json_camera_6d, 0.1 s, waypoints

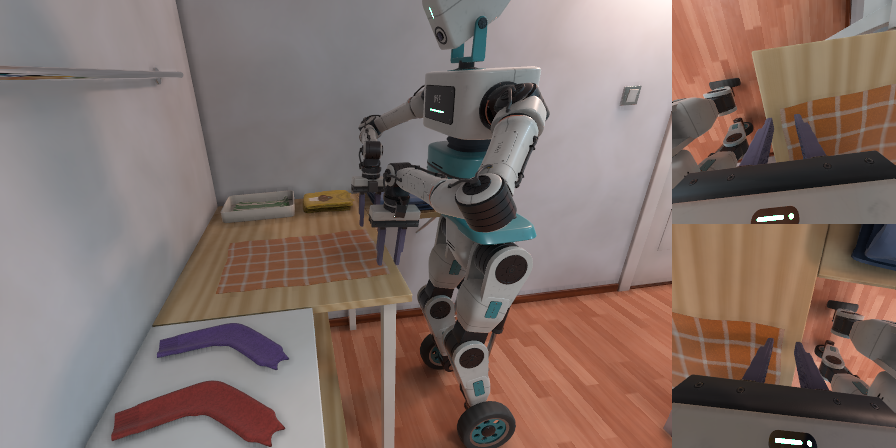R 118 -5 1265, -2 95 31, 99 -2 13, 40. L 151 104 1009, -5 89 46, -99 1 -12, 39. Base. Camera 1322, -6 -92 -40
{"right": {"position": [0.118, -0.005, 1.265], "rotation": [-0.127, -0.309, 0.943, 0.992, -0.019, 0.128], "gripper": 0.040}, "left": {"position": [0.151, 0.104, 1.009], "rotation": [0.116, 0.458, -0.881, -0.992, 0.013, -0.124], "gripper": 0.039}, "base": [0.000, 0.000, 0.000]}

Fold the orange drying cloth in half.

{"right": {"position": [0.108, 0.000, 1.268], "rotation": [-0.127, -0.308, 0.943, 0.992, -0.019, 0.128], "gripper": 0.040}, "left": {"position": [0.147, 0.110, 1.011], "rotation": [0.118, 0.465, -0.877, -0.992, 0.019, -0.124], "gripper": 0.039}, "base": [0.000, 0.000, 0.000]}
